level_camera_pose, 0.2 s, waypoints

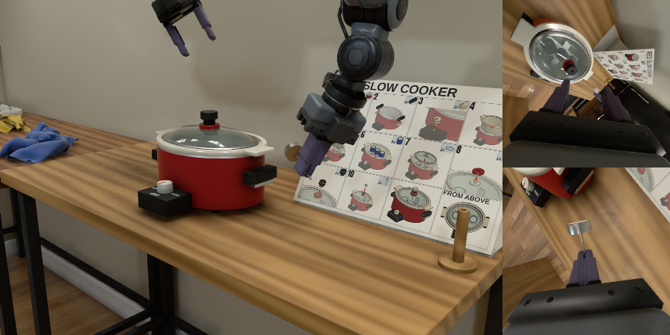R 92 226 829, -40 89 22, 89 32 33, 2. L -120 28 1148, 47 84 -28, 86 -51 -8, 60. Base. Camera 369, 0 26 96, 100 0 0
R523557457460589522589532533002 L470507537547584472586449492060 B500500500

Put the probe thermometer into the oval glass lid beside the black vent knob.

R516551471453584527582531547000 L472505535549582470583446489060
